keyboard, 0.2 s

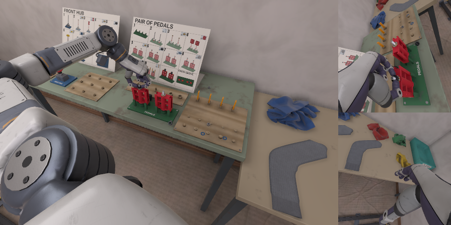R 574 281 -151, 0 100 0, 74 0 68, 96, tips 15 -12 123, 21 106 124, 4 106 125, -13 107 122, -28 104 102. L -123 430 565, 0 100 1, -100 0 8, 4, tips 18 -33 106, 18 -60 108, 7 -44 64, -10 -42 57, -22 -41 52. Base. Head 47 46. Camera 535, 0 72 70, 100 0 0

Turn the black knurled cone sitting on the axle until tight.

L> d1 e21 x4 middle 0 -1 -1 ring -1 -1 -1 little 0 -1 -1
